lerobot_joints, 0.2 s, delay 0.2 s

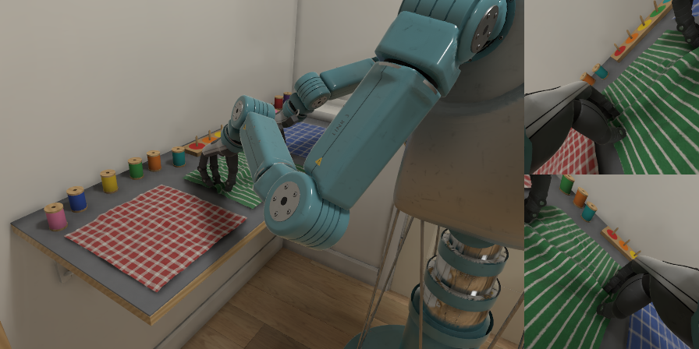R joints 68 0 -91 74 26 -69 76, 518 83 16, 0 0 -100, 98 18 0, 28, tips 14 20 125, 21 57 126, 4 68 126. L joints 16 34 -21 112 12 -75 40, 483 280 15, 0 0 -100, -99 -17 0, 25, tips 15 -23 125, 21 -57 126, 4 -67 125. Torso joints 295. Base. Camera -147 763 461, 63 -62 -47, -69 -72 3
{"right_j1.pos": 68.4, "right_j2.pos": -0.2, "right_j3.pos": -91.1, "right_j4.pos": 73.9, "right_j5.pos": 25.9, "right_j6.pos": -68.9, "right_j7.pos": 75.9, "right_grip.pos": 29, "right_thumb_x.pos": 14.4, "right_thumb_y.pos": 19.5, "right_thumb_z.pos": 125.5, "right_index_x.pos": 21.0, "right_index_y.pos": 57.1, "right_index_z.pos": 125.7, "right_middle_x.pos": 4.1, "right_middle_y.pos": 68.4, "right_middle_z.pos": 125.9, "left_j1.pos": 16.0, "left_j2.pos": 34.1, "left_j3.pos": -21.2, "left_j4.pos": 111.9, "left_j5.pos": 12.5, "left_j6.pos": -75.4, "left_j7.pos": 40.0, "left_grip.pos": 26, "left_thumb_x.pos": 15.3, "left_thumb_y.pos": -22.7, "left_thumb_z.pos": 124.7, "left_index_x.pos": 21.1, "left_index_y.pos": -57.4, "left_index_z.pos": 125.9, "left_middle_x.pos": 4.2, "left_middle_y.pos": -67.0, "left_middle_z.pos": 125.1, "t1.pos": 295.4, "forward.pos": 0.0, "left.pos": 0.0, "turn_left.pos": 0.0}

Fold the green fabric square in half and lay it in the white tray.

{"right_j1.pos": 68.2, "right_j2.pos": -0.3, "right_j3.pos": -91.2, "right_j4.pos": 73.5, "right_j5.pos": 25.6, "right_j6.pos": -68.6, "right_j7.pos": 76.1, "right_grip.pos": 17, "right_thumb_x.pos": 15.5, "right_thumb_y.pos": 22.8, "right_thumb_z.pos": 124.2, "right_index_x.pos": 21.1, "right_index_y.pos": 47.3, "right_index_z.pos": 124.4, "right_middle_x.pos": 4.1, "right_middle_y.pos": 60.8, "right_middle_z.pos": 125.0, "left_j1.pos": 15.9, "left_j2.pos": 34.1, "left_j3.pos": -21.2, "left_j4.pos": 111.7, "left_j5.pos": 12.3, "left_j6.pos": -75.1, "left_j7.pos": 40.1, "left_grip.pos": 16, "left_thumb_x.pos": 15.3, "left_thumb_y.pos": -23.7, "left_thumb_z.pos": 124.3, "left_index_x.pos": 21.2, "left_index_y.pos": -50.0, "left_index_z.pos": 125.4, "left_middle_x.pos": 4.2, "left_middle_y.pos": -58.5, "left_middle_z.pos": 125.5, "t1.pos": 295.1, "forward.pos": 0.1, "left.pos": 0.0, "turn_left.pos": 0.0}
